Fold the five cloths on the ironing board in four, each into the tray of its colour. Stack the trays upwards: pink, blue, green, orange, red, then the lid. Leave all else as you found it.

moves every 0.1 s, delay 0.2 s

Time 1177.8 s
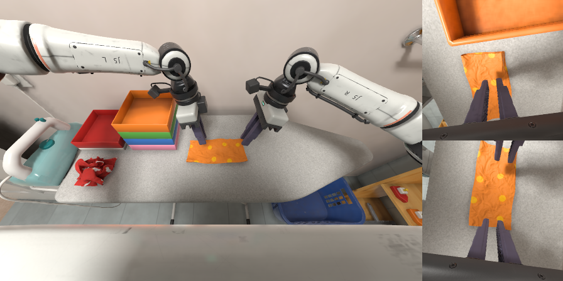C555 R532610318470595498500502600008e615560282 L500610319525597498500502600009e415525297 E500555

R499504480501500506493 L532505478501500490491e505505503
R499506483499500506500 L531506480500500491500
R500508486499500505500 L527507483500500492500
R500512489500500504500 L522512488500500494500
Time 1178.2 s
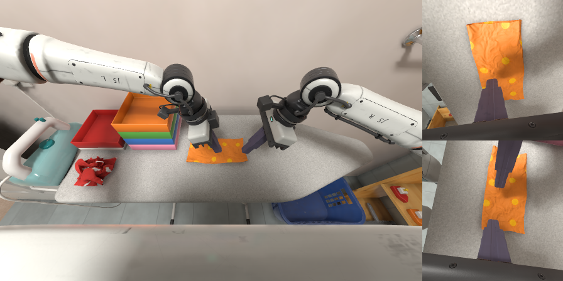C555 R532612310462593501500499600000e622562273 L512612311536593500500500600000e417526298 E500555

R500515493500500503500 L517515491500500496500
R500511496 L510510496
hold
hold
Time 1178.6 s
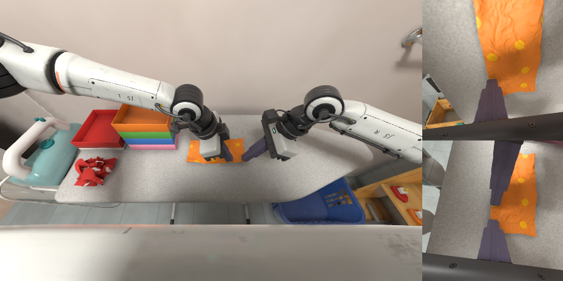C555 R532617307458591500500500600000e624563268 L520617307542591501500500600000e421530300 E500555

L499500500
hold
hold
R500503500 L501503500
R500506499500499501500 L501505500499500500500
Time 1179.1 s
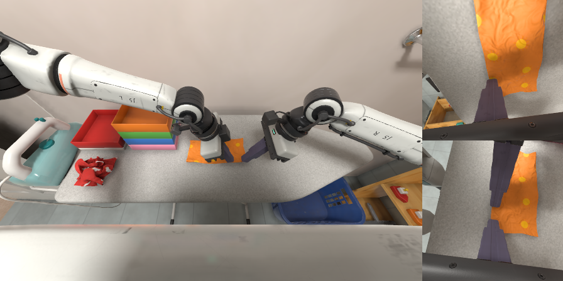C555 R532617307458591500500500600000e625563268 L520617307542591501500499600000e421530300 E500555

R500507499 L501506500
R500506499 L501506500
hold
R500501500
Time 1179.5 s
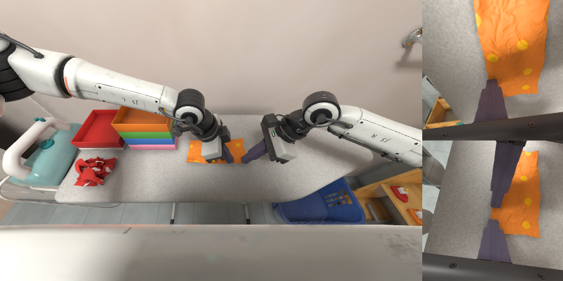C555 R532620307457590500499500600000e625564268 L521619307542591500500500600000e422532301 E500555

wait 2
R500501500
R499502500
R498503500
R498504500499500500500
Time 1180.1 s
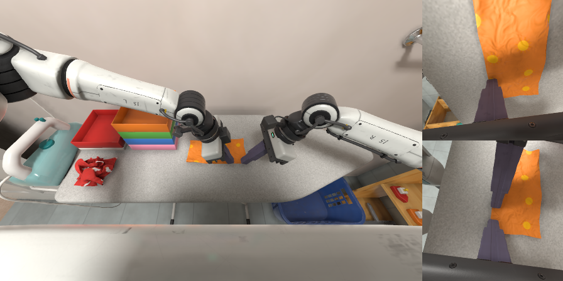C555 R532620307457590500499500600000e625565268 L521620307542591500500500600000e422532301 E500555

hold
R499503500
hold
hold
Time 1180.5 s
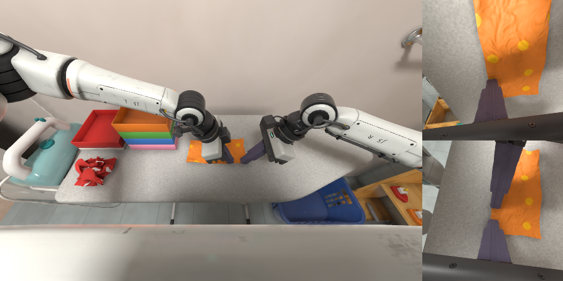C555 R532620307457590500499500600000e624565268 L520620307542591500500500600000e422532301 E500555

L499500500
L496501500
L494501500
L494501499
L495501499500500501500
L494501500500500502500
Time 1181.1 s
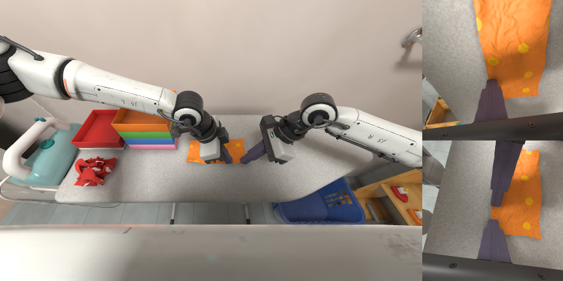C555 R532620307457590500499500600000e624565268 L519620307542591500500500600000e420532300 E500555

L493501501500500503500
L493501501500500504500
L493500500500500504500
L493500500500500504500
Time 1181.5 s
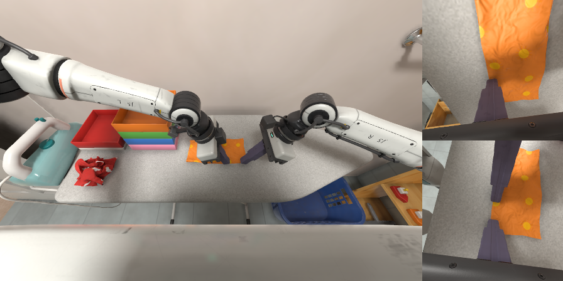C555 R532620307457590500499500600000e624565268 L516620307539592500500500600000e420531300 E500555

L493501500500500504500
L494501501500500504500
L494500501500500504500
L493500500500500504500
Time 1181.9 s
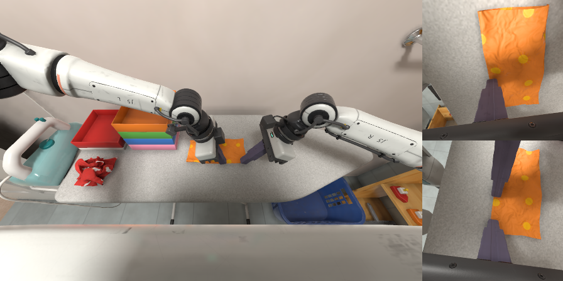C555 R532620307457590500499500600000e624565268 L513620307533594500500500600000e421529300 E500555

L493501500500500504500
L493501500500500503500
L493500501500500503500
L493500500500500504500
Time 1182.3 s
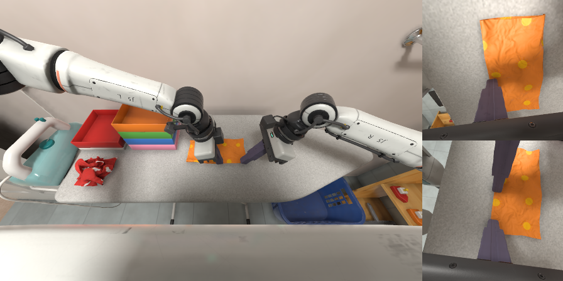C555 R532620307457590500499500600000e624565268 L510620306528596500500500600000e421528300 E500555

L494501500500500504500
L494501500500500504500
L493501501500500504500
L493501500500500503500
